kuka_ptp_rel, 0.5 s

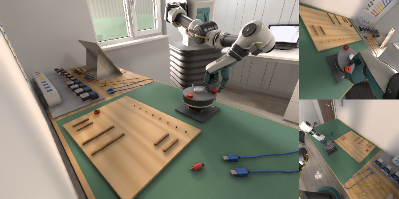R joints 68 -12 26 -37 -113 120, 603 -210 107, 1 0 -100, -44 -90 0, 10, tips 14 30 124, 15 65 125, 6 45 63, -10 43 56, -22 42 51. Torso joints 353. Base. Camera 1103 -545 387, -87 13 -48, 19 98 -9

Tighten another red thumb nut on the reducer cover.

PTP_REL {A1 -14.99, A2 -1.74, A3 28.49, A4 -10.21, A5 7.76, A6 -35.77}
GRIP(15.9)
SET_thumb({thumb_x -3.4, thumb_y -13.8, thumb_z 2.7})
SET_index({index_x -1.6, index_y 14.5, index_z 2.9})
